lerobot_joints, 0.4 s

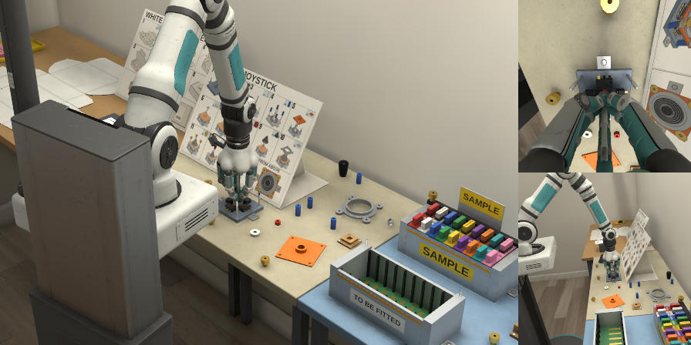R joints -12 39 120 2 21 75, 482 91 848, 0 1 -100, 41 -91 -1, 2, tips 0 -8 146, 8 -3 147, 5 8 147, -6 8 147, -9 -2 147. Torso joints 746. Base. Camera -980 -1042 2034, 69 50 -52, 59 -81 0
{"j1.pos": -11.6, "j2.pos": 39.0, "j3.pos": 120.2, "j4.pos": 2.3, "j5.pos": 21.0, "j6.pos": 75.1, "grip.pos": 1, "thumb_x.pos": 0.0, "thumb_y.pos": -8.3, "thumb_z.pos": 146.0, "index_x.pos": 8.3, "index_y.pos": -2.9, "index_z.pos": 147.5, "middle_x.pos": 5.4, "middle_y.pos": 7.7, "middle_z.pos": 146.8, "ring_x.pos": -5.8, "ring_y.pos": 7.8, "ring_z.pos": 146.6, "little_x.pos": -9.4, "little_y.pos": -2.2, "little_z.pos": 147.4, "t1.pos": 746.0, "forward.pos": 0.0, "left.pos": 0.0, "turn_left.pos": 0.0}

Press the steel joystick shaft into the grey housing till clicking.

{"j1.pos": -11.6, "j2.pos": 38.2, "j3.pos": 120.6, "j4.pos": 2.2, "j5.pos": 21.4, "j6.pos": 75.1, "grip.pos": 9, "thumb_x.pos": 0.0, "thumb_y.pos": 9.8, "thumb_z.pos": 133.3, "index_x.pos": -19.5, "index_y.pos": 6.2, "index_z.pos": 124.7, "middle_x.pos": -10.3, "middle_y.pos": -15.2, "middle_z.pos": 125.9, "ring_x.pos": 10.5, "ring_y.pos": -14.1, "ring_z.pos": 126.6, "little_x.pos": 19.0, "little_y.pos": 5.8, "little_z.pos": 125.6, "t1.pos": 745.6, "forward.pos": 0.1, "left.pos": 0.1, "turn_left.pos": 0.0}
